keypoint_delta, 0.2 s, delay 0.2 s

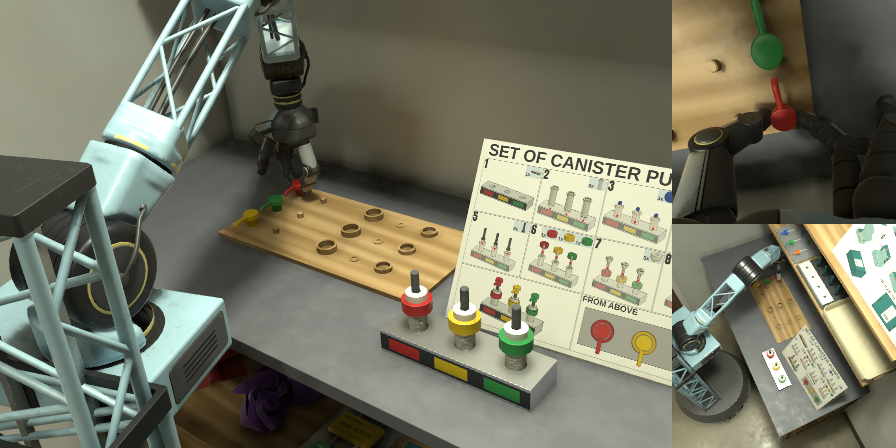R -153 743 1579, 1 100 -1, -57 1 82, 25, tips 0 -25 175, 30 113 167, 0 23 178, -30 111 168. Camera 1637, -5 48 88, 100 10 0

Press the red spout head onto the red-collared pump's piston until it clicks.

R517453454492501512509500488t500523491i500487508m500463483r500489506
